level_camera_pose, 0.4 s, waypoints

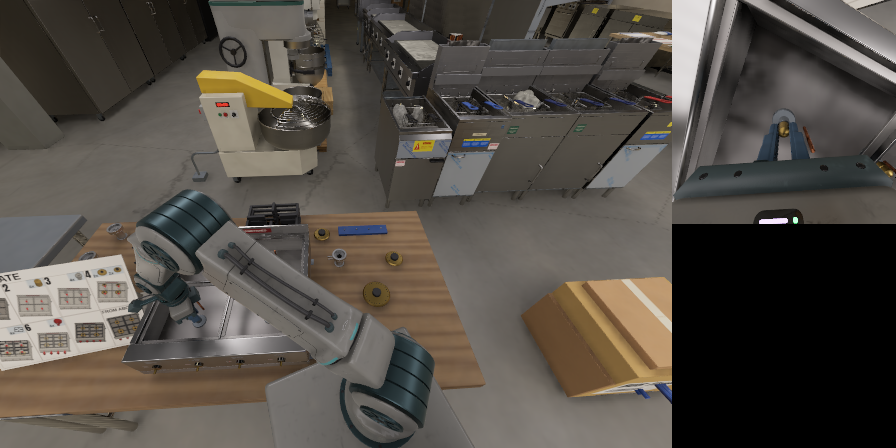R -431 748 329, 0 100 0, -54 0 84, 15. Base. Head -21 46. Camera 854, 0 72 69, 100 0 0
R392687332500600500446500584015 B500500500 E500500

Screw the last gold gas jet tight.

R392687332500600500540500591000
